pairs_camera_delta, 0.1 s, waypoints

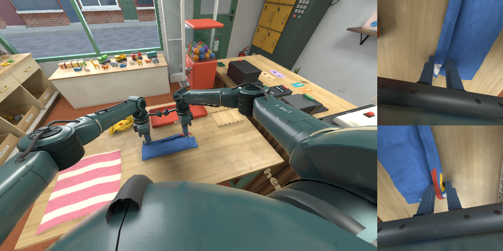R -18 37 691, 7 82 57, -28 -54 80, 22. L -206 79 653, 7 82 57, 27 53 -80, 22. Base. Head -20 48. Camera 1361, 0 -67 -74

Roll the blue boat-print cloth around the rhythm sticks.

R: position x=+0 y=-11 z=-13 rotation rx=-0.4 ry=+0.0 rz=+0.0 grip=+12 | L: position x=-1 y=-11 z=-13 rotation rx=-0.4 ry=+0.0 rz=+0.0 grip=+4 | base forward=+0 left=+0 turn_left=+0.1 | head pan=-0.5 tilt=+0.0
